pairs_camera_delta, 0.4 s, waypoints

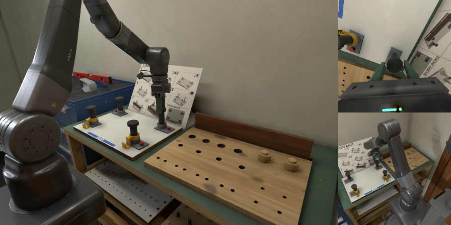R -35 -18 918, 3 93 38, 21 -37 90, 52. Base. Camera 443, -4 -93 -37

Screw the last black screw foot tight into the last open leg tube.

position x=-1 y=-1 z=+0 rotation rx=-1.7 ry=-45.7 rz=-18.7 | base forward=+0 left=+0 turn_left=+0.0
